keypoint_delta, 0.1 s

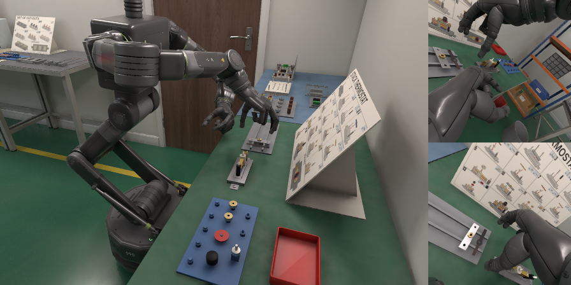R 146 396 799, 0 100 0, 95 0 -31, 82, tips 15 -2 125, 24 96 126, 6 96 126, -10 40 66, -21 39 59. L -7 421 850, -67 21 -72, -73 0 68, 19, tips 15 -23 125, 15 -71 125, 6 -44 74, -10 -40 66, -21 -39 60. Base. Camera 491, 1 50 87, 100 -1 0

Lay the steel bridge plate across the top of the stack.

R514499528500500501500500501t500500500i500500500m500500500r500500500l500500500 L500500500497500503503500497t500500500i499500500m500500501r500499500l500500500 B500500500
